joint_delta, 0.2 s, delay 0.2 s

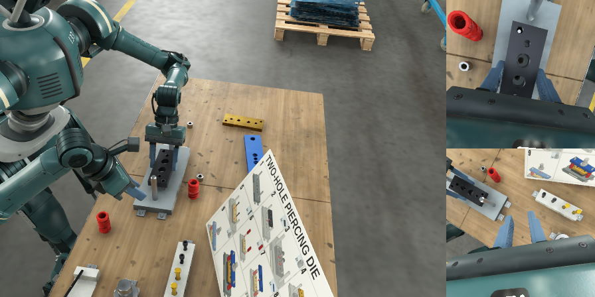R joints 52 52 -28 109 -96 93 -12, 485 -231 214, 31 44 -84, 82 -58 0, 26. L joints 55 28 -64 110 -115 83 -5, 419 12 60, 9 -38 -92, -97 -24 0, 56. Torso joints 376. Base. Camera 876 -784 925, -24 71 -66, 93 37 6

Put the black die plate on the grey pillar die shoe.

R499501501501500500500500 L492502496497494489495490
